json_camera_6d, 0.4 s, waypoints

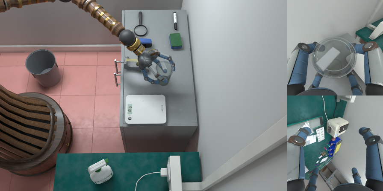R -187 547 1066, 70 62 35, 35 12 -93, 195, tips 0 -110 179, 109 0 179, 0 109 179, -109 0 179. L 111 -109 1544, 69 65 32, -5 48 -87, 101, tips 0 62 178, 56 -1 178, 1 -59 179, -55 1 178. Camera 1470, 1 -42 -91
{"right": {"position": [-0.187, 0.547, 1.066], "rotation": [0.618, -0.775, 0.129, 0.350, 0.125, -0.928], "gripper": 0.195, "thumb": [0.000, -0.110, 0.179], "index": [0.109, 0.000, 0.179], "middle": [0.000, 0.109, 0.179], "ring": [-0.109, 0.000, 0.179]}, "left": {"position": [0.111, -0.109, 1.544], "rotation": [0.721, -0.587, -0.367, -0.050, 0.484, -0.874], "gripper": 0.101, "thumb": [0.000, 0.062, 0.178], "index": [0.056, -0.001, 0.178], "middle": [0.001, -0.059, 0.179], "ring": [-0.055, 0.001, 0.178]}}

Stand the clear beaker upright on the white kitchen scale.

{"right": {"position": [-0.187, 0.548, 1.065], "rotation": [0.620, -0.773, 0.137, 0.358, 0.124, -0.925], "gripper": 0.195, "thumb": [0.000, -0.110, 0.179], "index": [0.109, 0.000, 0.179], "middle": [0.000, 0.109, 0.179], "ring": [-0.109, 0.000, 0.179]}, "left": {"position": [0.106, -0.114, 1.542], "rotation": [0.723, -0.584, -0.369, -0.056, 0.483, -0.874], "gripper": 0.087, "thumb": [0.000, 0.057, 0.178], "index": [0.049, 0.002, 0.177], "middle": [-0.003, -0.046, 0.176], "ring": [-0.043, -0.003, 0.175]}}
